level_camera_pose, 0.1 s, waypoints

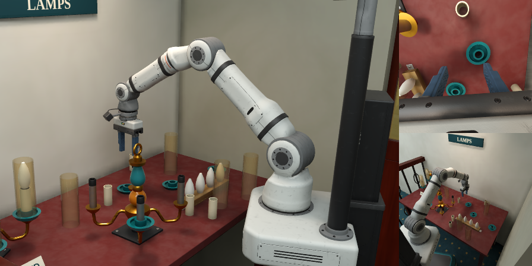R -239 623 1721, 1 100 -1, -76 1 65, 60. Camera 809, 1 30 95, 100 -4 0
R440656680501600499424501565060

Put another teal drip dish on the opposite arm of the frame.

R438673690501600500424500565060
